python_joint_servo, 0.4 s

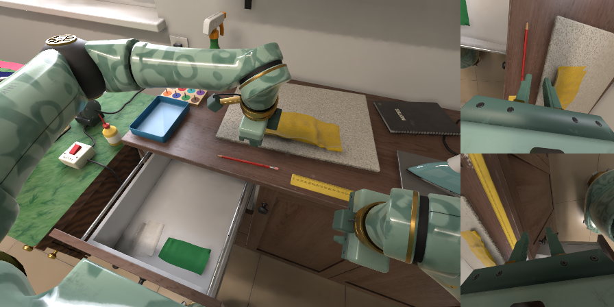R joints 47 32 -53 141 142 164 87, 386 -139 848, 33 1 -94, -94 -3 -33, 35. L joints 96 27 -88 106 -145 107 136, 525 85 894, 27 1 -96, 96 2 27, 24. Torso joints 244. Base. Head 20 52. Camera 178 26 1270, 58 21 -79, 34 -94 0
right.servo_j([0.814, 0.561, -0.926, 2.461, 2.482, 2.860, 1.521])
right.gripper.move(0.035)
left.servo_j([1.679, 0.477, -1.535, 1.852, -2.525, 1.874, 2.367])
left.gripper.move(0.024)
torso.move(0.244)
base.move(0.000, 0.000, 0.000)
head.move(0.350, 0.906)

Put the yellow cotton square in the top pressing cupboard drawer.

right.servo_j([0.901, 0.538, -0.934, 2.396, 2.540, 2.881, 1.523])
right.gripper.move(0.032)
left.servo_j([1.672, 0.462, -1.528, 1.801, -2.506, 1.862, 2.339])
base.move(0.000, 0.000, -0.001)
head.move(0.349, 0.906)
